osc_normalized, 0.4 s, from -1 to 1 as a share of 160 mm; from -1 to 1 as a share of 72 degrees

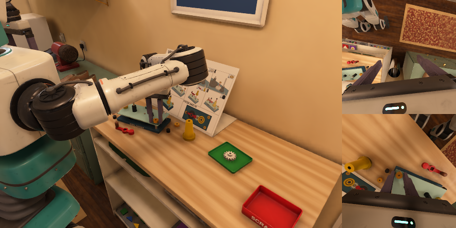R 486 -182 904, 0 0 -100, -23 97 0, 31. L 363 369 1133, 0 0 -100, 0 100 0, 128. Base. Camera -193 -625 1454, 74 40 -54, 46 -89 -3

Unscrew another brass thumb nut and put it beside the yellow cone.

[0.000, 0.000, 0.000, -0.001, 0.000, -0.583, 0.51, 0.000, 0.000, 0.000, 0.000, 0.000, 0.000, -1.00, 0.000, 0.000, 0.000]
